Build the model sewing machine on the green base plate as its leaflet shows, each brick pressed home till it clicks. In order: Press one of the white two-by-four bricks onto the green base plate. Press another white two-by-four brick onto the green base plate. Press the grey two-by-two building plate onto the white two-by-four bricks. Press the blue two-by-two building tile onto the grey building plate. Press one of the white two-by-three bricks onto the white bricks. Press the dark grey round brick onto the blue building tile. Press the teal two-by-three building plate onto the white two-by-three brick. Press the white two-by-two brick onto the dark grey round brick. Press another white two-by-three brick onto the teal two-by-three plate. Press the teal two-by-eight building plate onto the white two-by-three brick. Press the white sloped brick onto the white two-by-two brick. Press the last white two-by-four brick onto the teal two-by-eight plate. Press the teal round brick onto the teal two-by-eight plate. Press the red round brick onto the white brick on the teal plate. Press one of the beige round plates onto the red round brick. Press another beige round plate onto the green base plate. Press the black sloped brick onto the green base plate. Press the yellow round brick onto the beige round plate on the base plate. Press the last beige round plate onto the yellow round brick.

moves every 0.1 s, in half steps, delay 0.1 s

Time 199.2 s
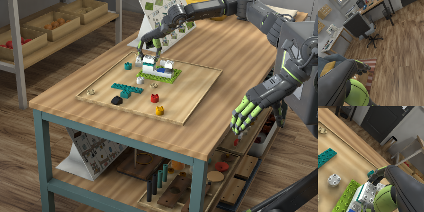C529 R496706731500600498406501534042t515518624i524575625m507575625r489543556l478542551e592651748 L565654516500600500598500520096t515512623i521394624m504394625r487393622l472396602e651636488

R502504499
R501506497
R499510498
R502516499
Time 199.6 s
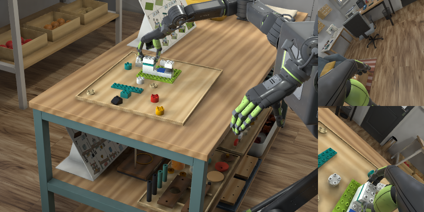C529 R496707731500600498406500534042t515518624i524575625m507575625r489543556l478542551e591651748 L565654516500600500598500520096t515512623i521394624m504394625r487393622l472396602e651636488

R502524499
R502532499
hold
hold
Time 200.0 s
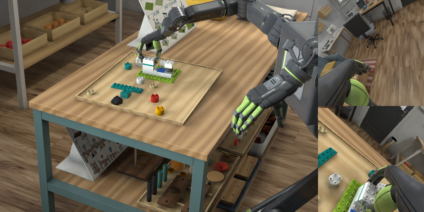C529 R496708731498600498406499534041t514518624i524575625m507575624r489543556l478542551e591651748 L565654515500600500598500520096t515512623i521394624m504394625r487393622l472396602e651636488

R503512501
R503502501
R500502500
hold
